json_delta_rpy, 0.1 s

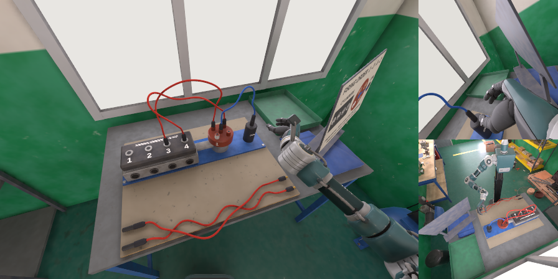R 610 -263 243, 82 38 -42, 43 -90 2, 31, tips 15 24 124, 23 70 125, 6 70 126, -10 41 65, -22 40 58. Base. Camera 132 -5 681, 67 0 -74, -1 -100 0

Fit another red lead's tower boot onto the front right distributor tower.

{"arm": {"position": {"x": -9.7, "y": 0.2, "z": -4.1}, "rotation": {"roll": -2.4, "pitch": 1.2, "yaw": 2.1}, "ring": {"ring_x": 0.0, "ring_y": -1.0, "ring_z": 0.9}}}
